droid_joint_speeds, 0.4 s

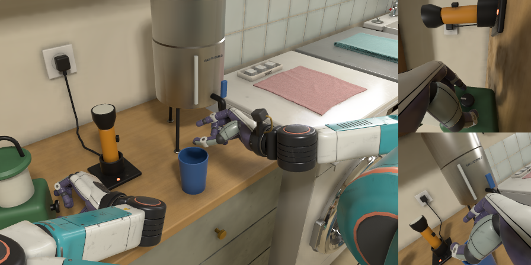R joints 115 3 -90 107 -155 56 -24, 490 313 169, 6 93 -36, 99 -2 11, 26, tips 15 17 122, 15 78 123, 7 37 87, -8 31 78, -18 32 70. L joints 49 118 -59 141 6 -90 72, 355 595 62, -6 88 -48, -82 -31 -47, 24, tips 15 -17 122, 15 -77 123, 6 -35 85, -8 -31 78, -18 -32 70. Torso joints 197. Camera -166 275 581, 84 5 -53, 6 -100 0

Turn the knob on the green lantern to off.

[0.00, 0.00, 0.00, 0.00, 0.00, 0.00, 0.00, 0.72, 0.000, 0.000, 0.000, 0.000, 0.000, 0.000, 0.000, 0.000, 0.000, 0.000, 0.000, 0.000, 0.000, 0.000, 0.000, 0.02, -0.32, 0.50, -0.02, 0.25, -0.30, -0.43, 0.75, 0.000, -0.002, 0.002, 0.000, 0.000, 0.000, 0.000, -0.004, 0.002, 0.000, 0.000, 0.000, 0.000, 0.000, 0.000, 0.000]
